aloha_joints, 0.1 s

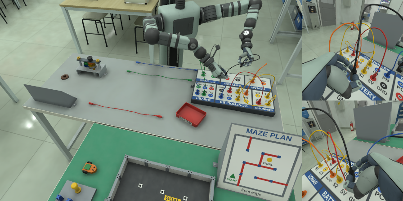R joints 106 17 73 95 33 25 21, 585 99 153, 15 81 -57, 96 -26 -13, 2, tips 15 28 90, 15 48 91, 6 38 53, -8 36 47. L joints 130 72 48 123 29 16 3, 533 223 153, 32 -74 -59, -87 -47 12, 2, tips 14 -28 90, 16 -48 91, 5 -38 53, -9 -37 46. Torso joints 646. Base. Camera 1362 -510 925, -67 14 -73, 25 97 -5
[2.264, 1.262, 0.843, 2.141, 0.498, 0.286, 0.048, 0.03, 0.014, -0.028, 0.090, 0.016, -0.048, 0.091, 0.005, -0.038, 0.053, -0.009, -0.037, 0.046, 1.849, 0.299, 1.280, 1.663, 0.575, 0.443, 0.367, 0.03, 0.015, 0.028, 0.090, 0.015, 0.048, 0.091, 0.006, 0.038, 0.053, -0.008, 0.036, 0.047, 0.646, 0.000, 0.000, 0.000]

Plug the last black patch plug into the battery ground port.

[2.068, 1.286, 0.768, 2.149, 0.156, 0.427, -0.196, 0.00, 0.015, -0.036, 0.086, 0.017, -0.040, 0.086, 0.005, -0.038, 0.053, -0.008, -0.037, 0.046, 1.729, 0.306, 1.180, 1.690, 0.326, 0.624, 0.202, 0.00, 0.016, 0.035, 0.087, 0.016, 0.042, 0.088, 0.006, 0.038, 0.052, -0.008, 0.036, 0.047, 0.647, 0.000, 0.000, 0.000]
